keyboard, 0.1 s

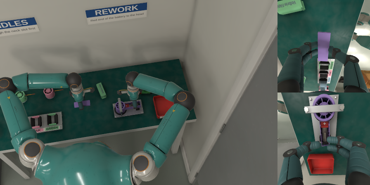R -33 1545 821, 0 100 -1, -17 1 98, 15, tips 0 -17 129, 12 15 130, -12 15 130. L -308 1505 790, 0 100 0, 17 0 -99, 22, tips 0 19 144, 12 -20 146, -12 -20 146. Base. Camera 2429, 0 87 49, 100 0 0

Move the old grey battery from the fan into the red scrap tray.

R> a1 f8 w2 L> x15
